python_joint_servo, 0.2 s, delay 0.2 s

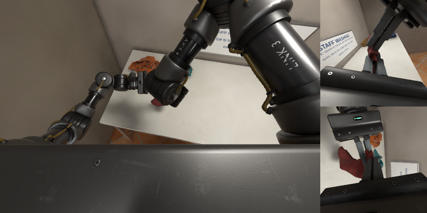R joints 106 -16 -130 124 -78 -53 144, 496 -4 347, 76 20 -62, 63 1 78, 3. L joints 30 17 -28 81 -64 21 173, 508 -8 313, 1 -100 0, -88 -1 -48, 7. Torso joints 942. Base. Head 0 63. Camera 113 0 818, 45 0 -89, 0 -100 0
right.servo_j([1.856, -0.282, -2.265, 2.166, -1.369, -0.918, 2.516])
right.gripper.move(0.003)
left.servo_j([0.521, 0.291, -0.496, 1.409, -1.113, 0.363, 3.012])
left.gripper.move(0.007)
torso.move(0.942)
base.move(0.000, 0.000, 0.000)
head.move(0.000, 1.099)

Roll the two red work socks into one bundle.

right.servo_j([1.855, -0.285, -2.269, 2.161, -1.373, -0.923, 2.519])
right.gripper.move(0.000)
left.servo_j([0.520, 0.292, -0.498, 1.410, -1.117, 0.365, 3.010])
left.gripper.move(0.006)
head.move(-0.002, 1.098)
